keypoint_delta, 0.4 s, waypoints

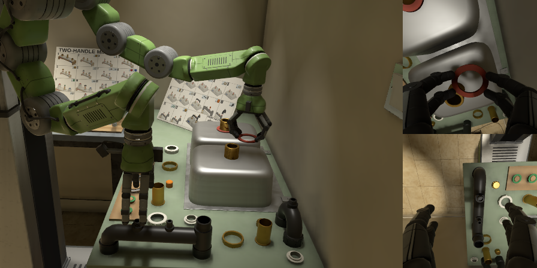R -120 461 692, 0 100 0, -2 0 100, 126, tips 18 -74 147, 18 74 147, -18 74 147, -18 -74 147. L 180 453 1085, 1 100 0, 93 -1 -36, 52, tips 18 34 138, 18 -34 138, -18 -34 138, -18 35 138. Base. Camera 637, 2 38 92, 100 -5 0

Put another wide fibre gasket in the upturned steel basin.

R500500500 L449492464485501506513501494t500494498i500510497m500510498r500488497 B500500500
